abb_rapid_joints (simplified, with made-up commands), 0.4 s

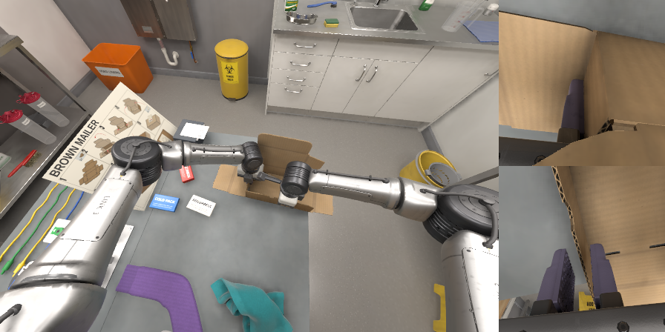R joints 81 27 -106 106 77 -72 -4, 452 -69 84, -1 2 -100, 100 -7 -1, 20. L joints 74 20 -104 81 81 -71 62, 531 76 19, -6 0 -100, -3 -100 0, 3. Torso joints 412. Base. Camera 225 14 693, 48 10 -87, 21 -98 0
T_ROB_R: MoveAbsJ [81.2,26.6,-106.1,106.0,77.1,-72.2,-3.9], v10, fine, tool0;
T_ROB_R: g_MoveTo 19.7;
T_ROB_L: MoveAbsJ [74.2,20.3,-103.9,81.2,80.8,-70.6,62.1], v10, fine, tool0;
T_ROB_L: g_MoveTo 2.7;
Set_torso [411.6];
Set_base [0.0,0.0,0.0];

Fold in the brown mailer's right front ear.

T_ROB_R: MoveAbsJ [78.3,38.9,-100.3,114.3,79.3,-65.3,12.2], v150, fine, tool0;
T_ROB_R: g_MoveTo 0.0;
T_ROB_L: MoveAbsJ [73.9,20.2,-104.1,80.7,81.1,-70.8,61.9], v10, fine, tool0;
T_ROB_L: g_MoveTo 0.4;
Set_base [0.0,0.2,0.0];
